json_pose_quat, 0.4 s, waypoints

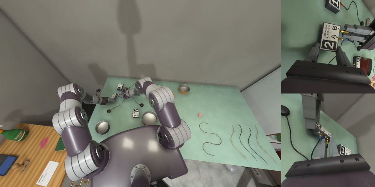R 570 58 61, 43 75 -51, 75 2 66, 14. L 532 138 40, 23 -63 -74, -43 -75 50, 54. Base. Camera 13 -18 845, 54 -15 -83, -26 -97 0
{"right": {"position": [0.570, 0.058, 0.061], "rotation": [0.045, -0.495, -0.713, -0.495], "gripper": 0.014}, "left": {"position": [0.532, 0.138, 0.040], "rotation": [0.308, 0.917, -0.174, 0.185], "gripper": 0.054}, "base": [0.000, 0.000, 0.000]}

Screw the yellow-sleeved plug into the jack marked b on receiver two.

{"right": {"position": [0.571, 0.066, 0.056], "rotation": [-0.172, -0.139, -0.856, -0.466]}, "left": {"rotation": [0.308, 0.917, -0.175, 0.185], "gripper": 0.044}}
